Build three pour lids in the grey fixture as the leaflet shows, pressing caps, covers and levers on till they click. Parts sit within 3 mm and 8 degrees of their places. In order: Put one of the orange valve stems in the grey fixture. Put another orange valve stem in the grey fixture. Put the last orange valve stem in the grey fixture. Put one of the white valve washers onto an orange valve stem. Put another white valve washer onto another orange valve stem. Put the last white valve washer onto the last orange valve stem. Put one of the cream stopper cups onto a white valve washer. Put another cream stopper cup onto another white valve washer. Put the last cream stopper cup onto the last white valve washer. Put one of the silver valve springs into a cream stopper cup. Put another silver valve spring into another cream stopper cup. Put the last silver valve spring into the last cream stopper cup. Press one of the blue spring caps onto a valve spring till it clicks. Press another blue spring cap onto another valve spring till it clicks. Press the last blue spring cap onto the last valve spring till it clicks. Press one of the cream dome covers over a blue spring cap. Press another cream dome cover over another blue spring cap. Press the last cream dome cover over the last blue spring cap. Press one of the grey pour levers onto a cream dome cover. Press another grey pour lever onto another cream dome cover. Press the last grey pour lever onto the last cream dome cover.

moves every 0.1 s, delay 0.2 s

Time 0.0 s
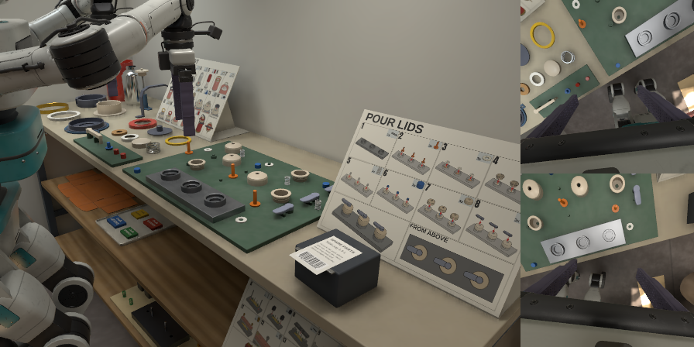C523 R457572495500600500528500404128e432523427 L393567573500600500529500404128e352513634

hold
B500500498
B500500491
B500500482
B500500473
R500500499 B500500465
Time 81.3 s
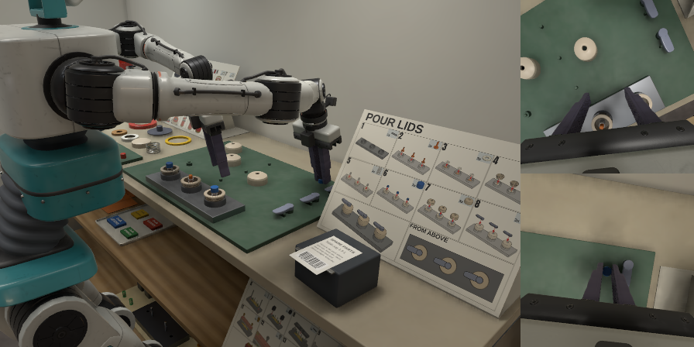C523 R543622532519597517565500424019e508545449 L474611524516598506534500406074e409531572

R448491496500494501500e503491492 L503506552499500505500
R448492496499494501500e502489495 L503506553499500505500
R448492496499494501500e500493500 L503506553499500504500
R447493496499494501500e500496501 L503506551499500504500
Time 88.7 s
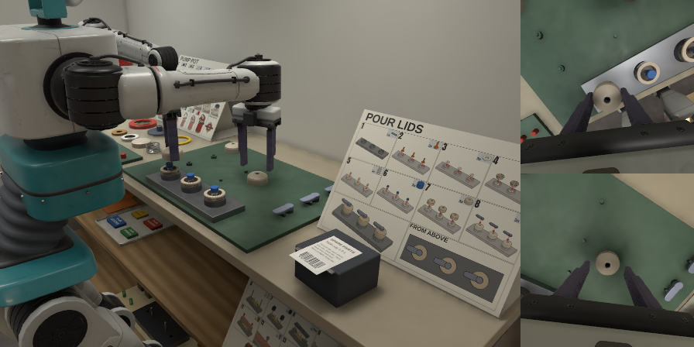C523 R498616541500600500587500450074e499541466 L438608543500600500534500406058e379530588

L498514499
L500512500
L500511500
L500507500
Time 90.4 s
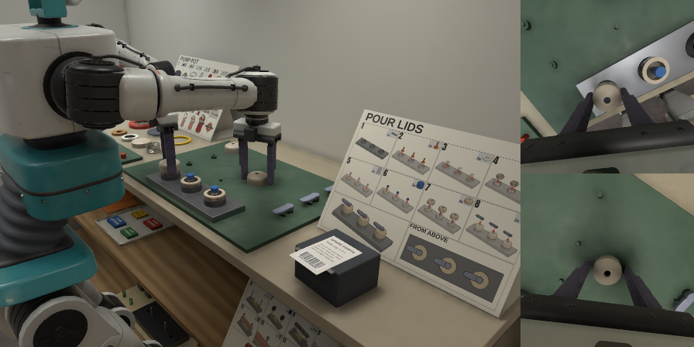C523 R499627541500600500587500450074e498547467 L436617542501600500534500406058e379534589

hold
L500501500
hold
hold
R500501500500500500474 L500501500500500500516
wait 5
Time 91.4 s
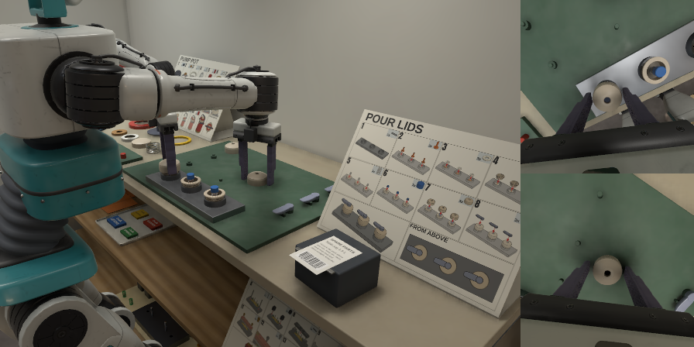C523 R498627541500600500587500450074e498547467 L436617542501600500534500406067e379534589

R499496498 L500495500
R497488496 L500488500
R492482488 L502481504
R485481477 L506477509
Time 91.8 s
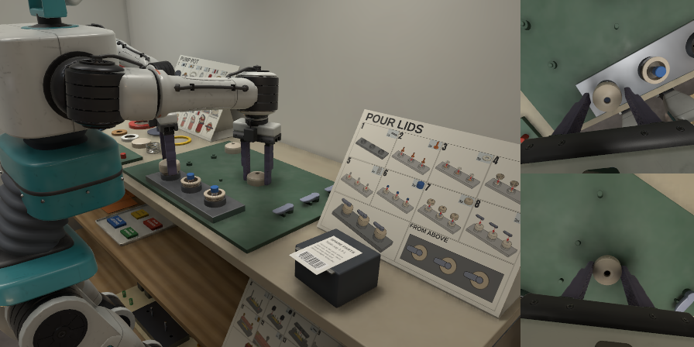C523 R498627541500600500587500450058e498546467 L436617542501600500534500406074e378534589

R479481467 L513481520501500499500
R475481461 L521493532501500498500
R473482458 L525502539501500497500
R472482456 L526505542502500496500e497502501
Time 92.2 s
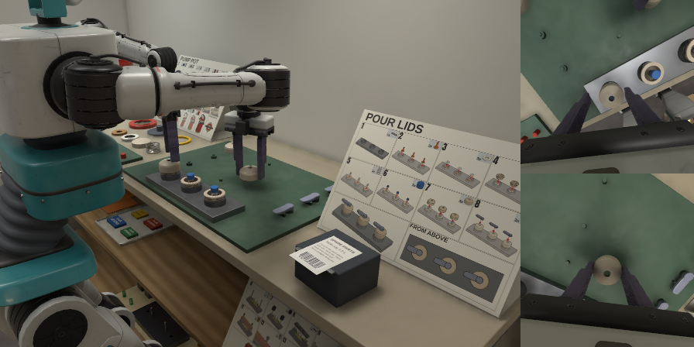C523 R492619532501600501587500450058e504542458 L439608547502600501534500406074e377530589

R473483459 L527506542502500495500e500502500
R476485463 L527506541502500495500
R481488470 L526507541502500495500
R486491478 L526506542503500495500
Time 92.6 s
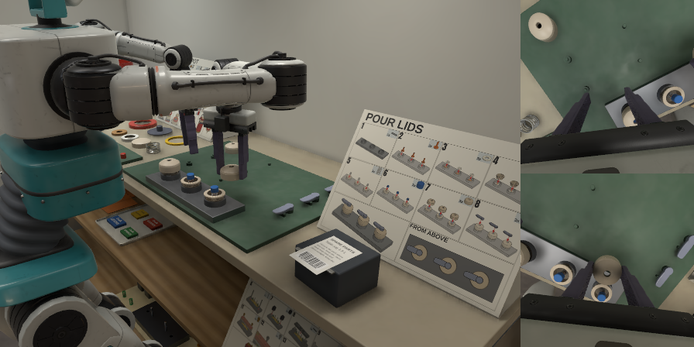C523 R480611514501600501587500450058e510537445 L450609564507600502534499406074e376531589

R491495487 L526506542503500495500
R496498495 L527506541503500495500e511506497
L527507541502500495500e514506496
L527507540502500495500e517506494
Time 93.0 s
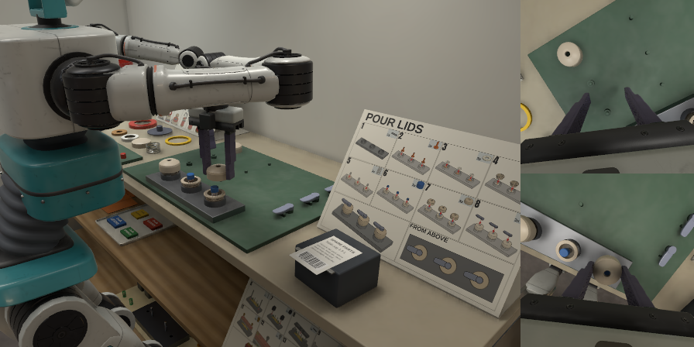C523 R474607504501600501587500450058e511535439 L462612582513599504534500406074e379535589

L525506538502499496500
L522505533502500496500
L518504526502500497500
L513503519502500498500
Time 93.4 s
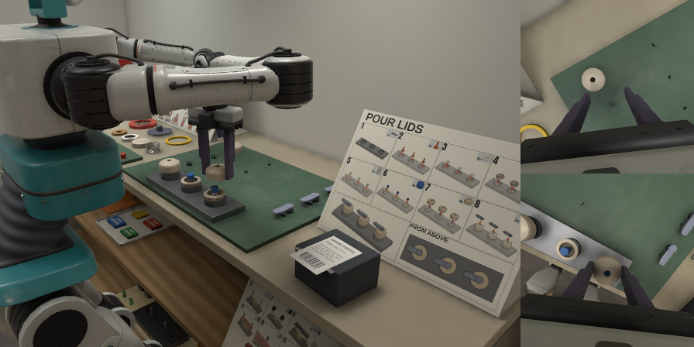C523 R474607504500600500587500450058e511535439 L473615600519598506534499406074e387538586

L509502511
hold
L501500501
hold
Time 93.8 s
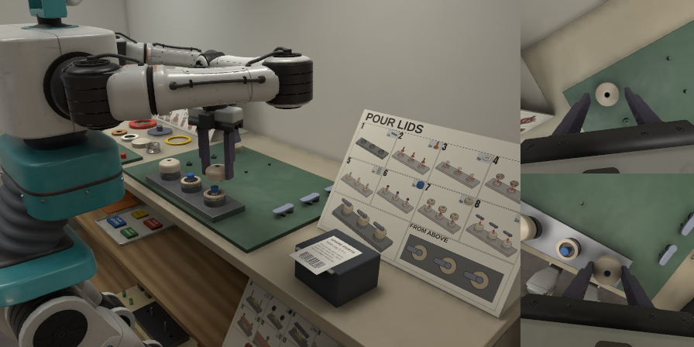C523 R474607504500600500587500450058e511535439 L479616608522597507534500406074e393541583

hold
R498503495
R495506490
R495510489
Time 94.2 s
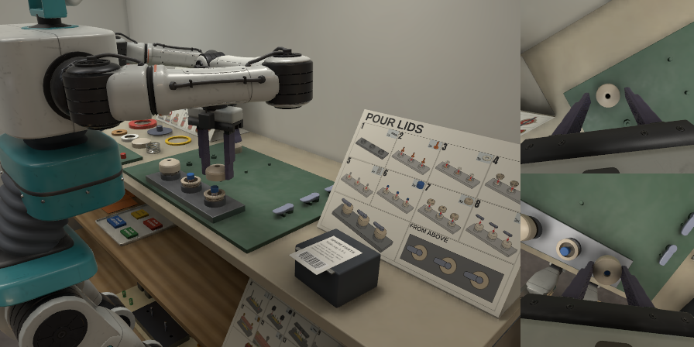C523 R474607504500600500587500450058e511535439 L479616608522597508534500406074e393541583

R496513492
R498515496
R499514499
R500512500
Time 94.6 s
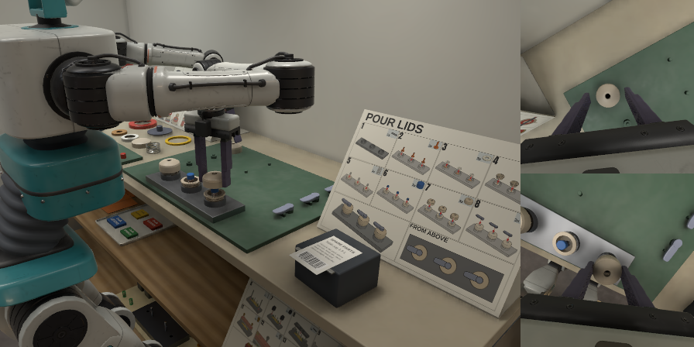C523 R472611500500600500587500450058e512537437 L479616608522597508534500406074e393541583

R500511500
R500506500
hold
hold
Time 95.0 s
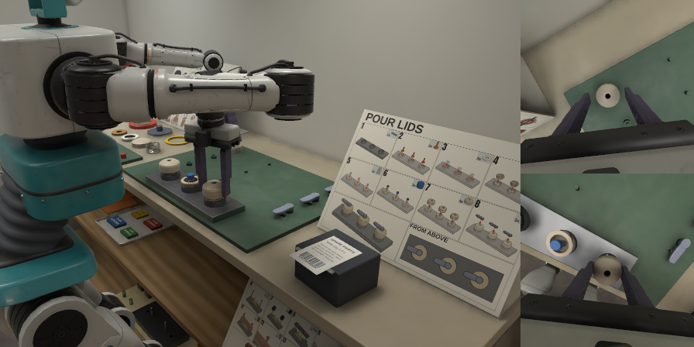C523 R471617500500600500587500450058e512540437 L479616608522597508534500406074e393541583

R500507500 L500506500
R500512500 L500512500
R500512500 L500519500
L500522500
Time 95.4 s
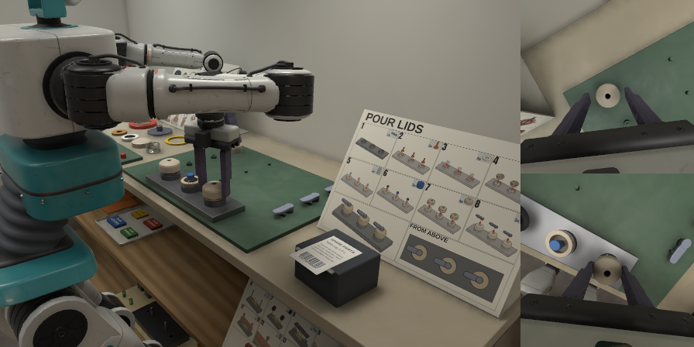C523 R471617500501600500587500450058e512541437 L479618608522597508534500406074e393541583

R500505500 L501518501
R500501500 L501512501
R500500500 L500506500
hold
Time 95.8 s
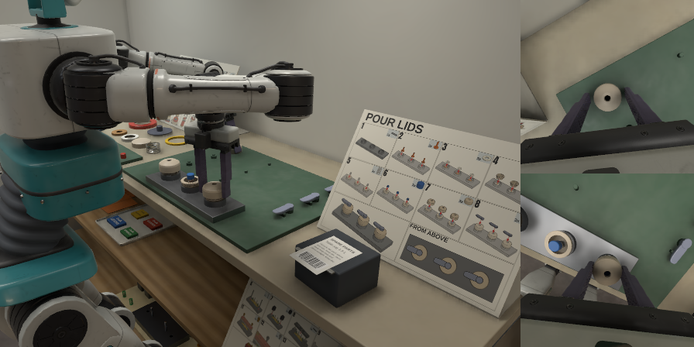C523 R472617500501600500586500450058e512541437 L479625608522597508534500406074e393545582

hold
hold
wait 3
R500501500500500500512 L500500500500500499474
hold
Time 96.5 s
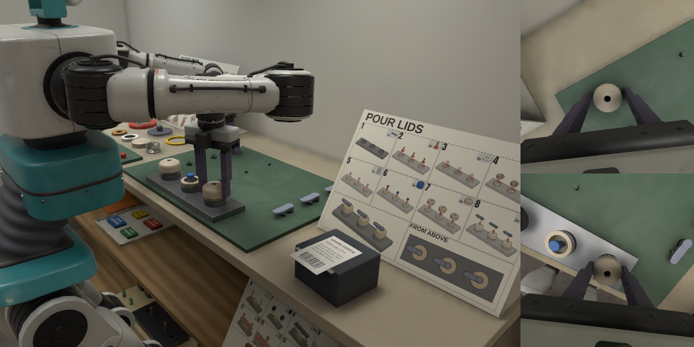C523 R472617500500600500587500450058e512541437 L479627609522597508534500406074e393546582

hold
hold
hold
hold
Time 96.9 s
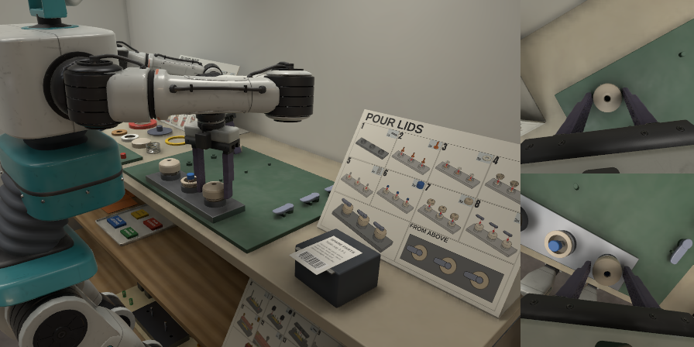C523 R472617500500600500587500450070e512541437 L479627608523597508534500406059e393546583

R500495500 L500497498
R500486500 L499490495
R505480502 L497485487e493487505
R515477504501502500500 L495486474
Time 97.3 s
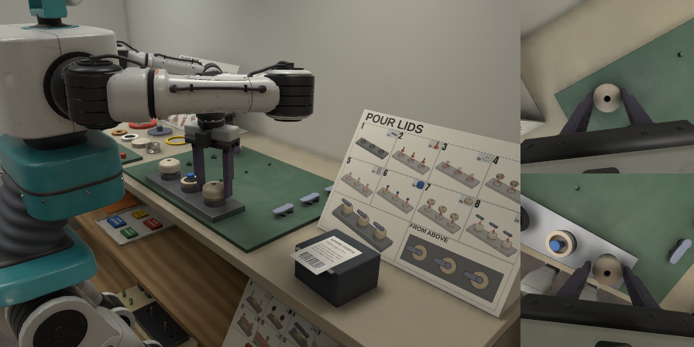C523 R472616500500600500587500450070e512541437 L479626608523597508534500406058e393546583

R528484509502503499500 L493488463
R541495513502504498500 L490490456
R549504515503505498500 L489490452
R550507516504506498500 L489491450499500501500e495488503
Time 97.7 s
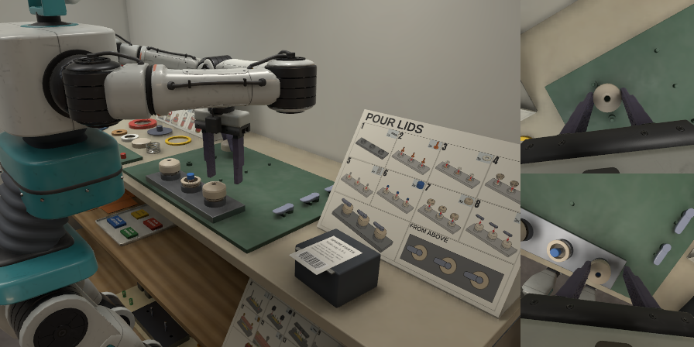C523 R480608503501600502585500447070e512536434 L476620595524597509534500406058e388541585

R550507516504506497500 L490491450
R550507517504507496500 L489491450
R550507517504507496500 L489491451
R550508516504506496500e499502506 L490491451
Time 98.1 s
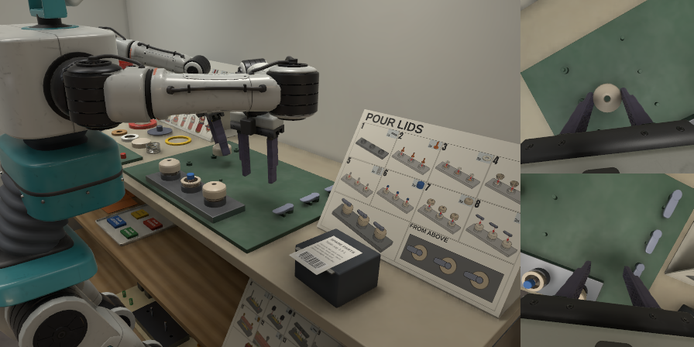C523 R502611509505600507580500440070e513538431 L471616574523597509534500406058e384536587

R551508517504506496500e499501508 L490491450
R550508517504507496500 L490491450e514495494
R550507517504507496500 L489492451e517492492
R550506516504506496500 L490490451
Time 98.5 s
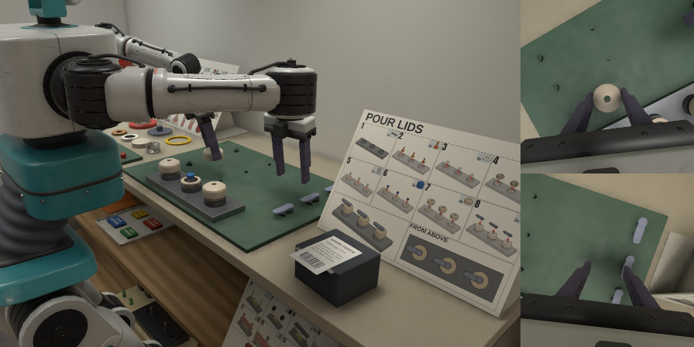C523 R525615516510599511573500432070e512539434 L466612552523597509534500406058e387534586

R547508515503505496500 L489493454
R542506515503504497500 L491493460
R533505512503504497500 L493494468
R524503509 L495495476
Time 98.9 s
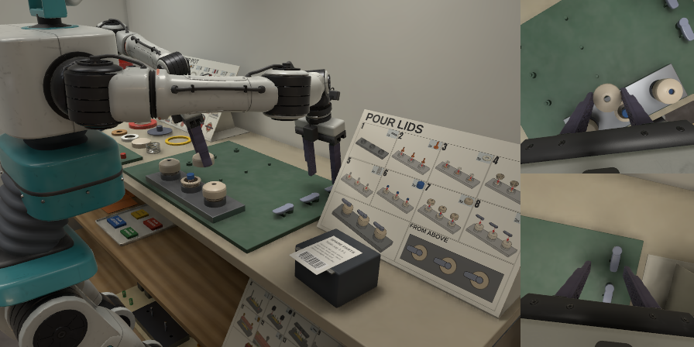C523 R546617522515598514567500426070e511541441 L462608532523597509534500406058e395531582

R515502506501501498500 L497497486
R506501504 L499499494
hold
hold
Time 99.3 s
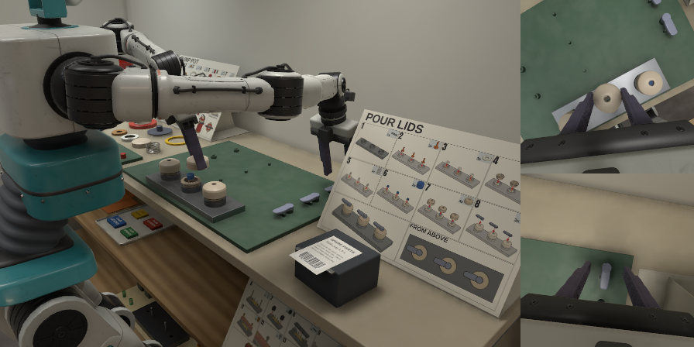C523 R555618525518597516565500424070e508543449 L460606523523597509534500406058e401530578

hold
L494503498
L488505496
L488509497
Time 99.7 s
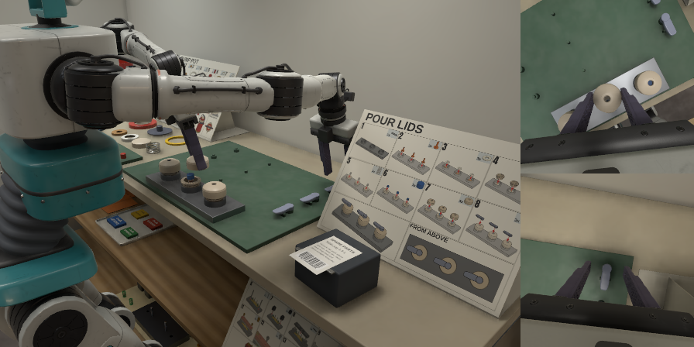C523 R555619526518597516565500424070e508543449 L459606523523597508534500406058e401530578

L491513498e499504501
L495515498e500505501
L499514499e502506499
L500513500
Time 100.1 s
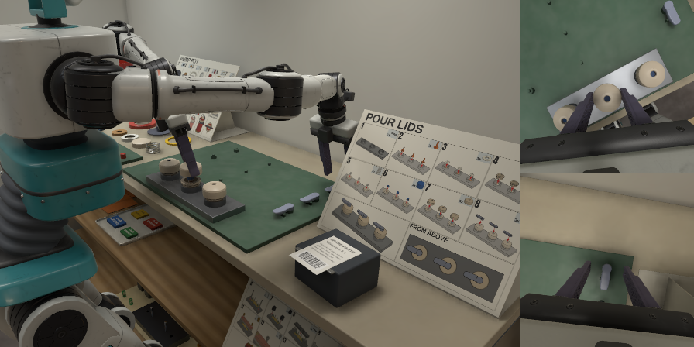C523 R555619526518597516565500424070e508543449 L455611521523597508534500406058e400531578

L500511500
hold
L500502500
hold
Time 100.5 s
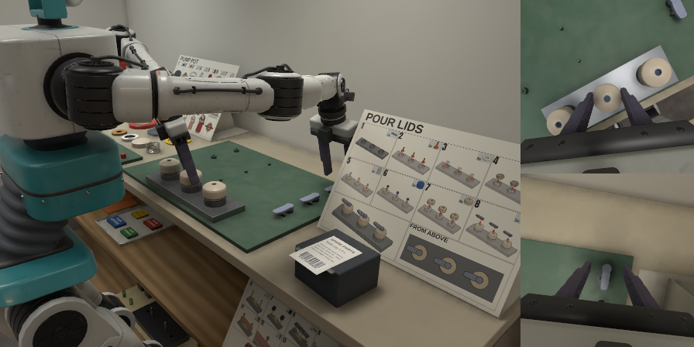C523 R555618526518597516565500424070e508544449 L455616521523597508534500406058e401534578

hold
R501507500500501500467 L500508500
R501513500 L500512500
R501516501 L499513500
R502514502 L500511500
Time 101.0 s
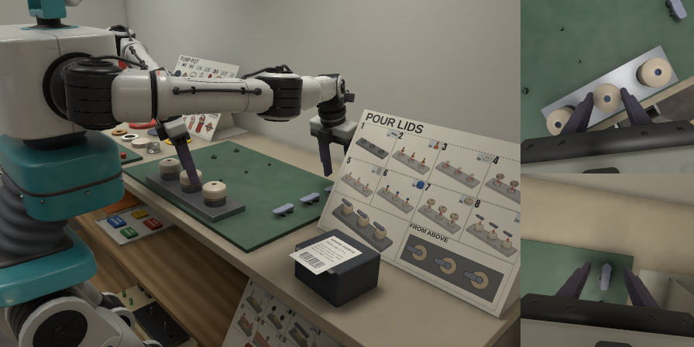C523 R555620526519597516564500423069e508544449 L455616521523597509534500406058e401534578

L500507500
R501503500 L500502500
L500501500
hold
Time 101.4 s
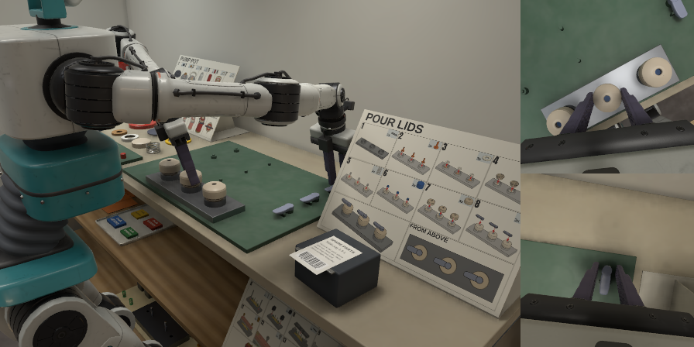C523 R555625526519597516564500424037e507547450 L455616521523597509534501406058e401535578

hold
R500500500500501500474 L500501500499500500512
hold
L500501500500500500500
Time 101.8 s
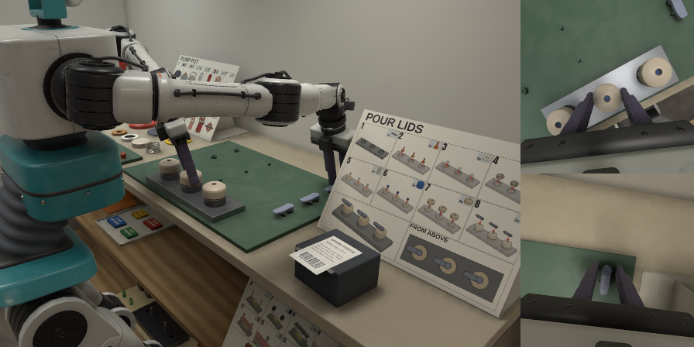C523 R555625526519597516564500423037e507547450 L455616521523597509534500406058e401535578

L500501500
hold
hold
R499496500 L500495500
R499488500 L500487500
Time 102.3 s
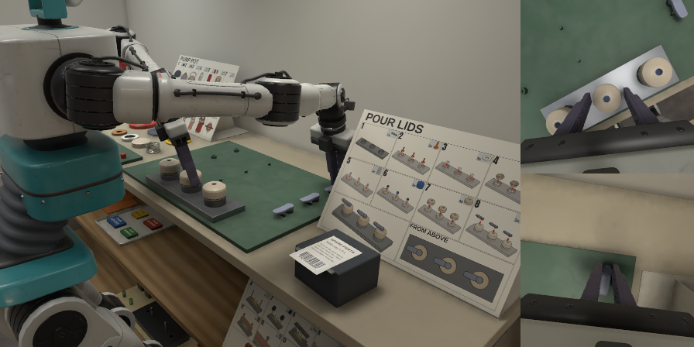C523 R555625526519597516564500423021e507547450 L455616521523597508534500406070e401535578

R491482496500504500500 L499478505
R476483491500511500500 L498473514499500501500
R464486486500518500500 L497473526499500503500
R456489483500523501500 L496478539499500505500
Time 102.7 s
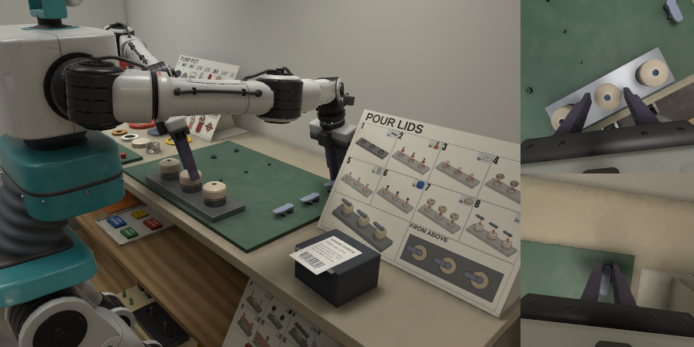C523 R554620525519597515562500421021e508544448 L455611522523597508534500406070e399532579

R453491481499526502500 L495483547498500505500e468490513
R453492481499527501500 L494486550498500506500
R454492481499528501500 L494486551498500506500
R455493481499528501500 L494486550498500506500
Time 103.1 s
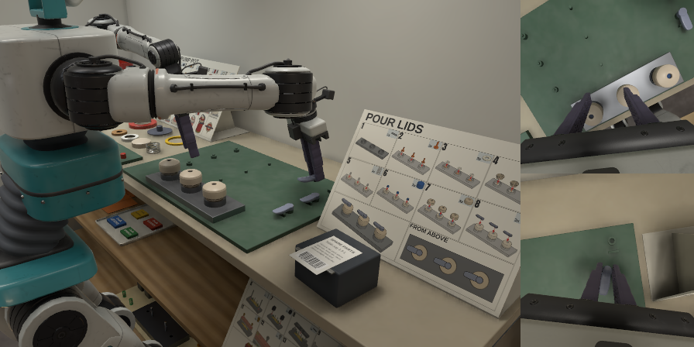C523 R536615519524597509534500406021e511539439 L453601538517598506534500406070e387527585

R455493482499528501500 L494486550498500506500
R455493483500528501500 L495486550499500506500
R455493483500528501500 L495487547499500506500
R455492482499528501500 L495488541499500505500
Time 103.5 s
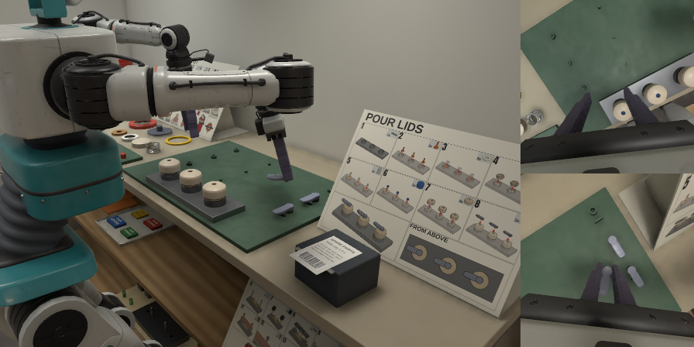C523 R516611511525597498493500400021e511537438 L451595560508600502534499406070e376526589

R453492482499528501500 L496490533500499503500e496495500
R452492482499527501500 L497493524500499502500e499493499
R454493482499525501500e497496513 L498496515e501496499
R459494484499521501500e496488511 Le501500500
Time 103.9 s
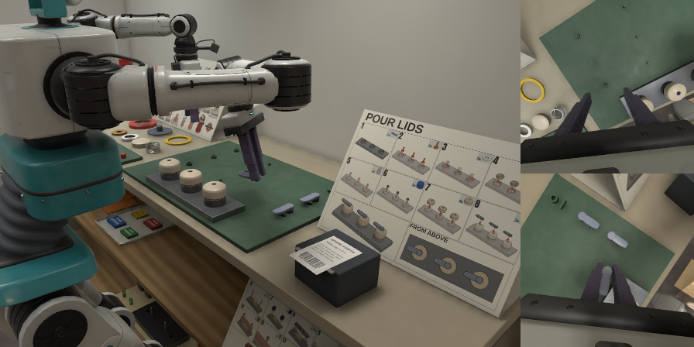C523 R496608503522597489453501412021e511537442 L449589578501600500534499406070e374525589

R467494487500516501500e496489510
R475496491500512501500 L500500500501500500500
R485498495500507501500
R494499498
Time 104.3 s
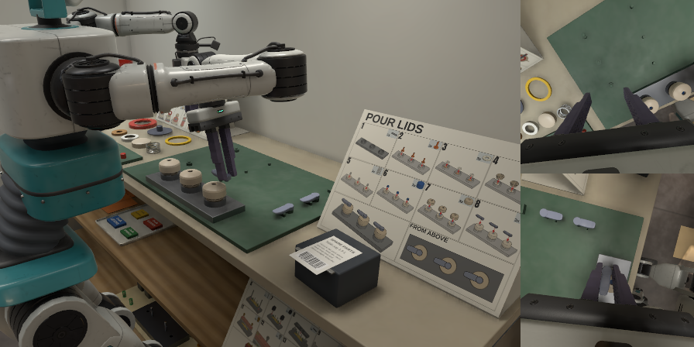C523 R480605497518597483429501429021e509534446 L448588582500600499535499406070e373524589

hold
hold
R497501505
R493503509
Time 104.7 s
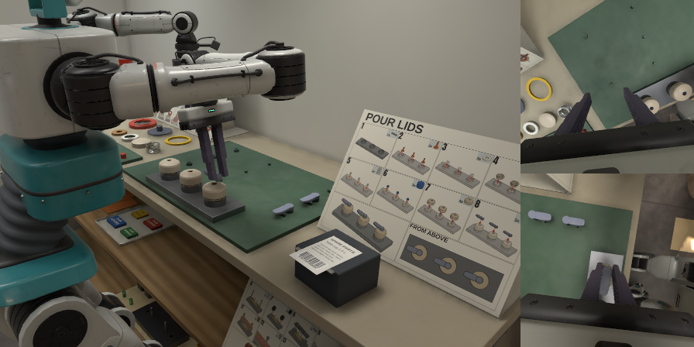C523 R475604495516597482423500436021e509533447 L448588582500600500535500406070e373524589

R493507509500499500500
R496510506
R498511503
R499510501
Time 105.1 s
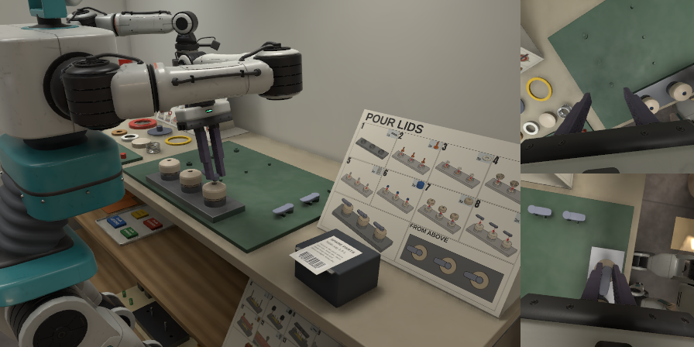C523 R473606498516597481424500435021e508534451 L448588582500600500535500406070e373524589

R500506500
hold
hold
R500507500
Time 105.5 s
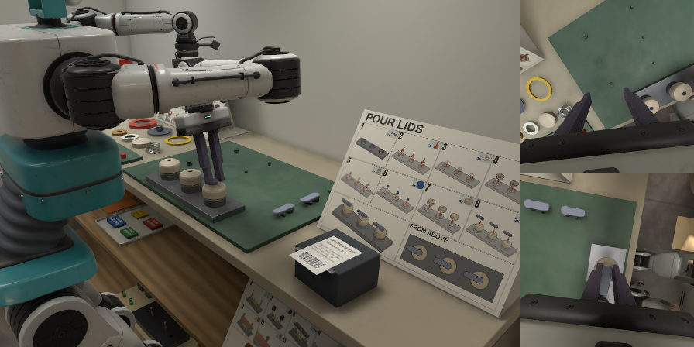C523 R472609499516597482424500435021e507536452 L448588582500600500535500406070e374524589

R500511500
R500512500
hold
R500506499
R500501499
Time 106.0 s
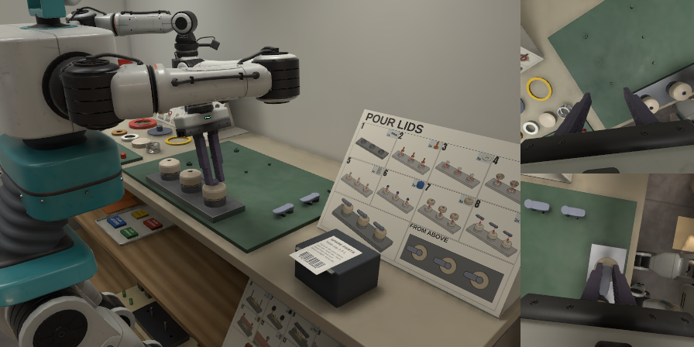C523 R472609499517597482424501435022e507536452 L448588581500600500535500406070e374524589

R500500500
hold
hold
hold
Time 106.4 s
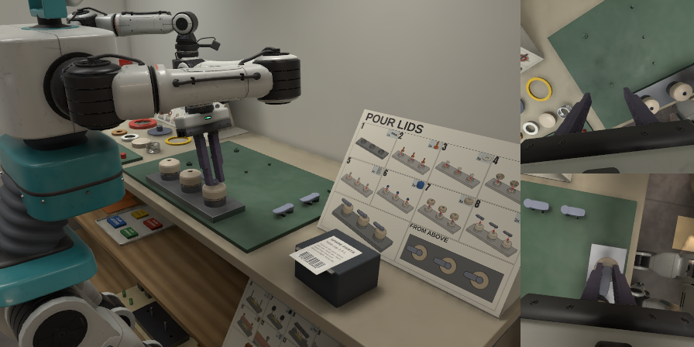C523 R472610499516597482424500435021e507537452 L448588582500600500535500406070e373524589

hold
R500501500
hold
hold
R500501500499500500516
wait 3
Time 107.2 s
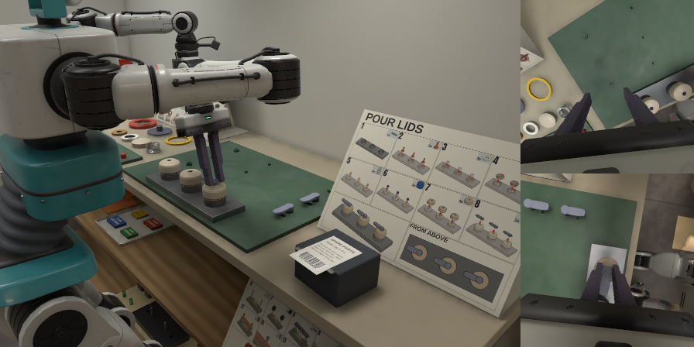C523 R472610499516597481424500435021e507537452 L448588582500600500535500406070e373524589

hold
hold
R501496500
R501488500
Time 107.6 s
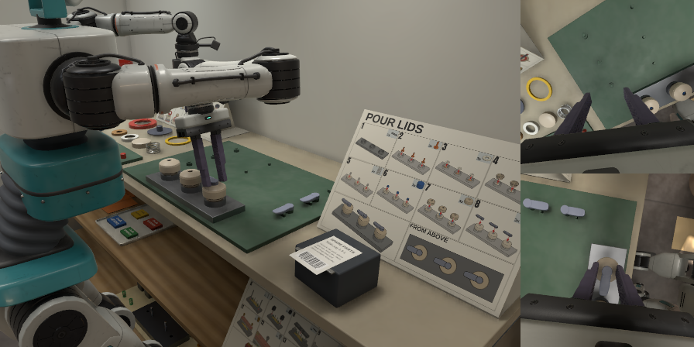C523 R472610499516597481424500435037e507537452 L448588582500600500535500406070e373524589

R509486501501495500500
R522492504500487500500
R533499506500481500500
R538505508500477500500
